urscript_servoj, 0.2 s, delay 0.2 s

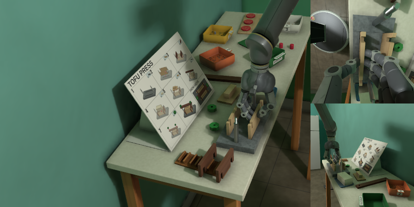R joints 4 23 1 132 -1 26 -22, 466 -9 82, 5 4 -100, 99 12 6, 4, tips 0 -16 175, 30 12 178, 0 12 178, -30 12 178. Torso joints 852. Base. Camera -20 1197 1015, 51 -66 -55, -83 -54 -12
servoj([0.0662, 0.4071, 0.0145, 2.2966, -0.0129, 0.4488, -0.3844])
rq_move(248)
set_thumb([0.000, -0.016, 0.175])
set_index([0.030, 0.012, 0.178])
set_middle([0.000, 0.012, 0.178])
set_ring([-0.030, 0.012, 0.178])
set_torso([0.852])
set_base([0.000, 0.000, 0.0000])

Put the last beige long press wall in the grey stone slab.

servoj([0.0201, 0.4063, -0.0148, 2.3174, -0.0288, 0.4050, -0.3313])
rq_move(255)
set_thumb([0.000, 0.009, 0.162])
set_index([0.030, -0.001, 0.173])
set_middle([0.000, -0.001, 0.172])
set_ring([-0.030, -0.001, 0.172])
set_base([0.000, 0.000, 0.0003])
